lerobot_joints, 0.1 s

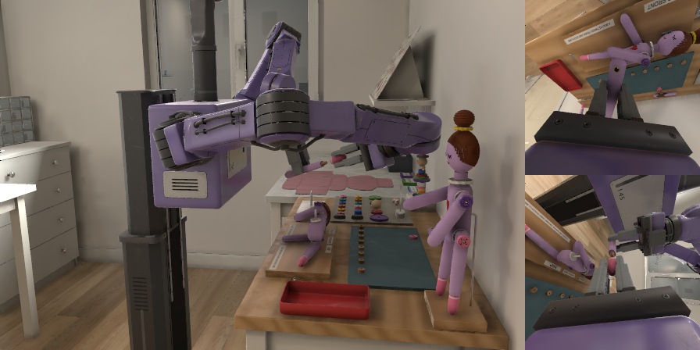R joints 107 35 69 84 36 -124 32, 397 -74 257, -82 47 -34, -27 21 94, 16. L joints 154 19 69 132 -42 -61 86, 301 -24 223, 30 -16 -94, 49 87 0, 22. Torso joints 679. Base. Camera 451 -1228 438, -20 96 -19, 98 20 -2
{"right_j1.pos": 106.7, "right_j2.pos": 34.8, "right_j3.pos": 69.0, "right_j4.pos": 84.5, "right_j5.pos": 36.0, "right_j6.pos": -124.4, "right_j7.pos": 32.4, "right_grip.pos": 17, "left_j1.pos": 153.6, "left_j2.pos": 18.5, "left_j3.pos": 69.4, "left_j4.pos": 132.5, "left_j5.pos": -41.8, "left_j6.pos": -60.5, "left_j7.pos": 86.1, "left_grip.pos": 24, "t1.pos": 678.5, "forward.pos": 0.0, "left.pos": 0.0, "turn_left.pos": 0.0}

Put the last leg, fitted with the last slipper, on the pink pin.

{"right_j1.pos": 107.1, "right_j2.pos": 35.6, "right_j3.pos": 68.8, "right_j4.pos": 86.8, "right_j5.pos": 34.4, "right_j6.pos": -122.6, "right_j7.pos": 31.4, "right_grip.pos": 0, "left_j1.pos": 153.5, "left_j2.pos": 18.5, "left_j3.pos": 69.4, "left_j4.pos": 132.5, "left_j5.pos": -41.8, "left_j6.pos": -60.5, "left_j7.pos": 86.1, "left_grip.pos": 0, "t1.pos": 678.5, "forward.pos": 0.0, "left.pos": 0.0, "turn_left.pos": 0.0}
